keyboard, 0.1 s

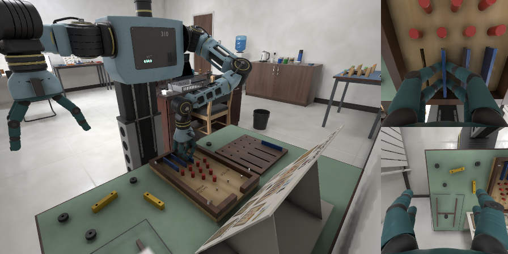R -317 177 383, 0 100 0, 74 0 67, 112, tips 19 -66 131, 19 66 131, -19 66 131, -19 -66 131. L -31 439 681, 3 100 0, -77 2 -64, 1, tips 18 8 131, 19 -10 131, -19 -8 131, -19 9 130. Base. Camera 1256, -1 41 91, 100 2 0

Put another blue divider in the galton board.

L> r1 z6 thumb 0 2 0 index 0 -3 0 middle 0 -3 0 ring 0 2 0
